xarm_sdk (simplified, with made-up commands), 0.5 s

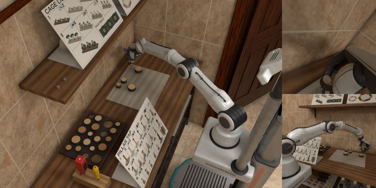R 867 -403 77, 15 7 -99, 58 -82 3, 25, tips 21 42 176, 34 89 178, 9 88 177, -14 57 87, -30 57 79. Base. Camera 87 1050 1523, 29 -61 -74, -90 -44 1
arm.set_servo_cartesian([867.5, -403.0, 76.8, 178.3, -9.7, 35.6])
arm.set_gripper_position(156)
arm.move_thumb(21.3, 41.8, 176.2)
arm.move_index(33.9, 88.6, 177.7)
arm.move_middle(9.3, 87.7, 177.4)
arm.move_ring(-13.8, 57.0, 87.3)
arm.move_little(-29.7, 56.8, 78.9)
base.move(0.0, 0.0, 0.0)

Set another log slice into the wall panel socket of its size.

arm.set_servo_cartesian([867.1, -289.4, 93.7, 178.4, -9.6, 37.0])
arm.set_gripper_position(58)
arm.move_thumb(22.3, 52.8, 173.2)
arm.move_index(32.9, 82.6, 176.3)
arm.move_middle(8.3, 81.6, 175.4)
arm.move_ring(-14.6, 58.5, 81.1)
arm.move_little(-30.2, 58.8, 73.0)
base.move(0.1, 0.0, 0.0)
